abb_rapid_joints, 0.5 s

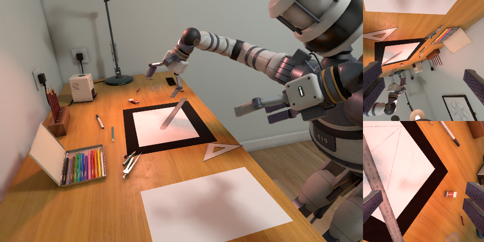R joints 147 79 84 108 74 84 -21, 494 -443 869, 55 -21 -81, 58 -60 55, 120. L joints 149 73 101 142 97 53 9, 375 104 962, 58 -63 -51, 81 46 36, 120. Torso joints 310. Camera 633 573 1201, -19 -88 -43, -97 24 -6
T_ROB_R: MoveAbsJ [146.9,79.0,84.3,108.2,74.0,84.3,-20.6], vmax, fine, tool0;
T_ROB_R: g_MoveTo 120.0;
T_ROB_L: MoveAbsJ [148.9,73.1,100.9,142.4,96.6,53.2,9.2], vmax, fine, tool0;
T_ROB_L: g_MoveTo 120.0;
Set_torso [310.3];

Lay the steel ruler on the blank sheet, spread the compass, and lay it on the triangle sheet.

T_ROB_R: MoveAbsJ [147.6,77.3,82.7,105.1,80.7,93.7,-35.1], vmax, fine, tool0;
